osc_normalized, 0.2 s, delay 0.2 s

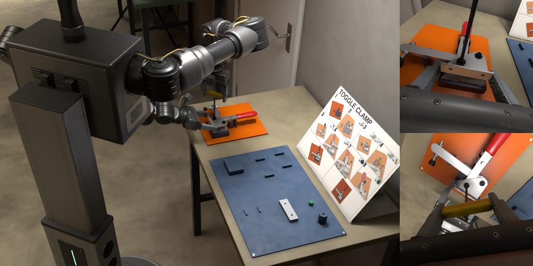R 549 -217 1036, 0 0 -100, -4 -100 0, 79. L 528 -210 923, 58 -70 -41, -77 -64 0, 85. Camera -900 -823 2086, 71 33 -62, 41 -91 -2

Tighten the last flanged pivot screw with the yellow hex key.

[0.007, 0.000, 0.000, -0.007, 0.008, -0.659, -0.09, 0.000, 0.000, 0.000, 0.000, 0.000, 0.000, -0.45]
